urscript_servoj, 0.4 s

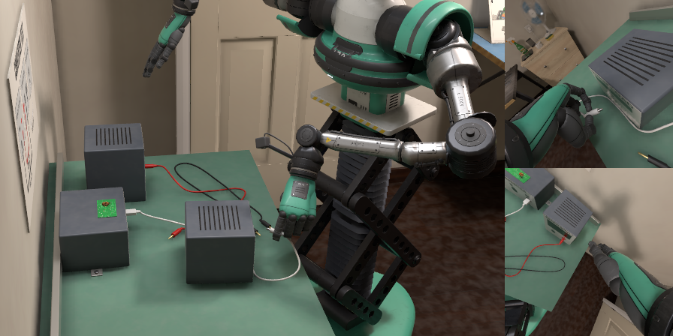R joints 100 85 -82 128 -93 97 -109, 359 -305 1056, -37 20 -91, 79 -45 -42, 30, tips 55 104 74, 27 143 97, 5 153 102, -18 145 97, -40 123 85. L joints 57 54 -80 120 23 -89 116, 455 197 846, 12 -12 -99, -71 -71 0, 0, tips 17 -35 106, 22 -54 108, 7 -45 62, -10 -43 56, -22 -41 51. Torso joints 285. Base. Camera 1312 1096 1710, -57 -66 -49, -78 63 5
servoj([1.7405, 1.4863, -1.4282, 2.2296, -1.6314, 1.6917, -1.8976]) # right
rq_move(177) # right
set_thumb([0.055, 0.104, 0.074]) # right
set_index([0.027, 0.143, 0.097]) # right
set_middle([0.005, 0.153, 0.102]) # right
set_ring([-0.018, 0.145, 0.097]) # right
set_little([-0.040, 0.123, 0.085]) # right
servoj([0.9941, 0.9444, -1.3929, 2.0907, 0.4061, -1.5572, 2.0313]) # left
rq_move(255) # left
set_thumb([0.017, -0.035, 0.106]) # left
set_index([0.022, -0.054, 0.108]) # left
set_middle([0.007, -0.045, 0.062]) # left
set_ring([-0.010, -0.043, 0.056]) # left
set_little([-0.022, -0.041, 0.051]) # left
set_torso([0.285])
set_base([0.000, 0.000, 0.0000])

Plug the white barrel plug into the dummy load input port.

servoj([1.7380, 1.4866, -1.4304, 2.2299, -1.6332, 1.6888, -1.8973]) # right
set_thumb([0.056, 0.104, 0.075]) # right
set_middle([0.005, 0.152, 0.103]) # right
set_ring([-0.017, 0.144, 0.098]) # right
servoj([0.9719, 0.8099, -1.3848, 1.9537, 0.4123, -1.7057, 2.2166]) # left
set_thumb([0.020, -0.043, 0.102]) # left
set_index([0.021, -0.046, 0.103]) # left
set_little([-0.021, -0.041, 0.051]) # left
set_torso([0.287])
set_base([0.000, 0.000, -0.0003])
